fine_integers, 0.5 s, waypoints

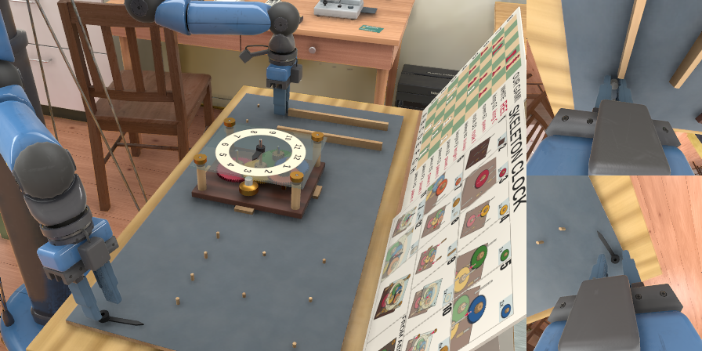R 403 -463 45, 25 -7 -97, -27 -96 0, 30. L 464 261 22, 0 0 -100, 0 -100 0, 14. Base. Camera 822 -965 685, -26 79 -56, 95 31 0
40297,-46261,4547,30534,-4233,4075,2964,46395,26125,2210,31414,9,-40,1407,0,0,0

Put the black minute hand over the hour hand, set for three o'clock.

40321,-46191,4204,30473,-4257,4069,2964,46406,26139,2162,31403,6,-34,0,-6,6,0
